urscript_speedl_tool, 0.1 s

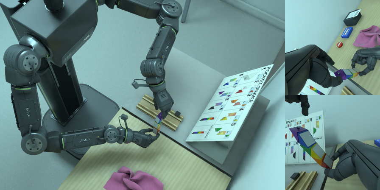R 120 1199 449, 68 52 51, 69 -23 -68, 10, tips 13 23 104, 13 54 105, 5 38 53, -9 36 47, -18 35 43. L 129 1074 489, 3 100 -8, -51 9 86, 21, tips 13 -16 104, 13 -63 105, 5 -36 62, -9 -34 54, -18 -32 49. Base. Camera 1292, 5 88 47, 100 -5 0

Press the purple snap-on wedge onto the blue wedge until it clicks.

speedl(in_tool([0.000, 0.000, 0.000, 0.00, 0.00, 0.00]), a=5) # right
rq_move(255) # right
set_thumb([0.000, 0.000, 0.000]) # right
set_index([0.000, 0.000, 0.000]) # right
set_middle([0.000, 0.000, 0.000]) # right
set_ring([0.000, 0.000, 0.000]) # right
set_little([0.000, 0.000, 0.000]) # right
speedl(in_tool([0.011, -0.005, 0.005, -0.11, -0.07, 1.66]), a=5) # left
rq_move(188) # left
set_thumb([0.000, 0.000, 0.000]) # left
set_index([0.000, 0.000, 0.000]) # left
set_middle([0.000, 0.000, 0.000]) # left
set_ring([0.000, 0.000, 0.000]) # left
set_little([0.000, 0.000, 0.000]) # left
set_base([0.000, 0.000, 0.00])
